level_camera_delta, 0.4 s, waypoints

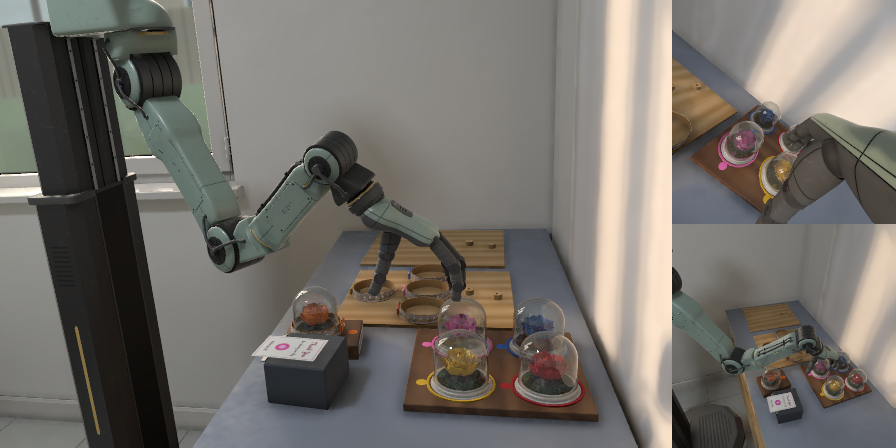R 104 380 936, 0 100 0, 99 0 -16, 115, tips 19 -12 148, 27 123 149, 5 124 150, -16 124 145. Base. Camera 550, -2 27 96, 100 8 0

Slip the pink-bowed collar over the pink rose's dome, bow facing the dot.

R530541653501462500500t500500500i500500500m500500500r500499500 B500500500
